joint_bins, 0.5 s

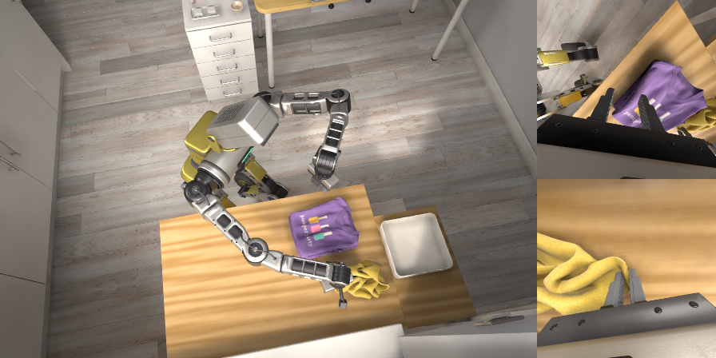R joints 88 17 -88 37 -92 89 -122, 619 -207 15, 1 0 -100, -61 -79 -1, 11. L joints 105 26 -82 99 -74 102 -31, 399 64 165, 0 -1 -100, 95 -30 0, 43. Torso joints 230. Base. Camera 563 -472 1459, -25 32 -91, 85 53 -4

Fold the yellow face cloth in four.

128 128 129 128 129 128 127 12 128 128 128 128 128 128 128 100 128 128 128 128
